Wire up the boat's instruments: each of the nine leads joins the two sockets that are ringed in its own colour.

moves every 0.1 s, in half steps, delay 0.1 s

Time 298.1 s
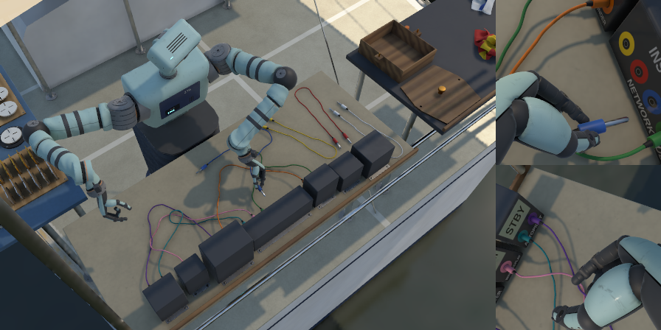C557 R384853429587550495456571445018t513518605i512560606m505537562e302824496 L497893476500553415438434459003t513471605i513449606m505463556e524825553

L527518471488494516500
L523504472495498506500t501494498i501507498
L514498483t501493498i501508497m500500499
Lt500496499i500505498
hold
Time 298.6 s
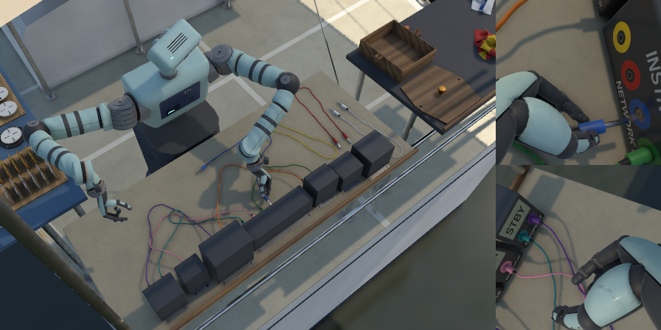C557 R384853429587550495456571445018t513518605i512560606m505537562e302824496 L503898468499546411449423461003t513471604i513449606m505463556e526833554

L501496504m500500501
Lt501495499
L508496500
L513496494e500498500
L512498492e496498495
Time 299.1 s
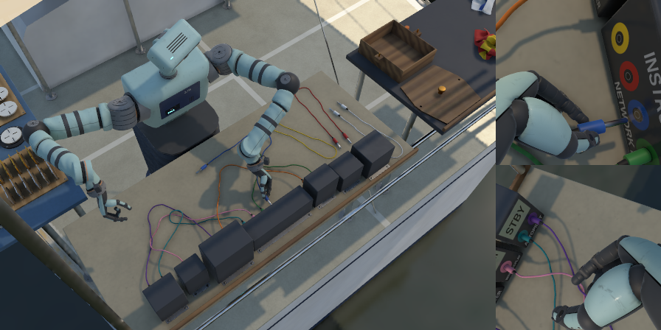C557 R384853429587550495456571445018t513518605i512560606m505537562e302824496 L504898468499546411449423461003t513471604i513449605m506463556e526833554

L508498493
L508496493
L508496493
hold
hold
